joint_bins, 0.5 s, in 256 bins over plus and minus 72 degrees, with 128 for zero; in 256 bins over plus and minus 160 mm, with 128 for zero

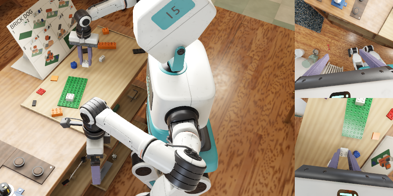R joints 108 79 -115 107 91 -83 -52, 400 -423 65, 0 0 -100, 98 -18 0, 30. L joints -14 127 36 120 -51 87 -135, 337 283 268, 0 0 -100, 0 -100 0, 128. Torso joints 322. Base. Camera 300 973 1338, -10 -67 -74, -99 8 7

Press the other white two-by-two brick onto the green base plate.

120 95 133 124 133 136 158 0 128 128 128 128 128 128 128 255 128 128 128 128
